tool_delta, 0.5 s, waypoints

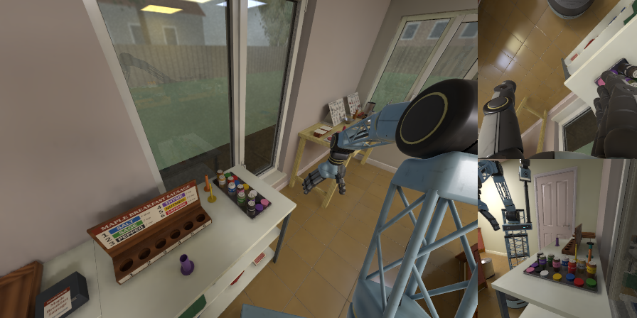R 446 606 599, 0 100 0, -99 0 17, 152, tips 0 -92 176, 30 90 178, 0 90 178, -30 90 178. Base. Camera 929, 0 57 82, 100 0 0

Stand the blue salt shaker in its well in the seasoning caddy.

R498498503500501500500t500500500i500500500m500500500r500500500 B616500501
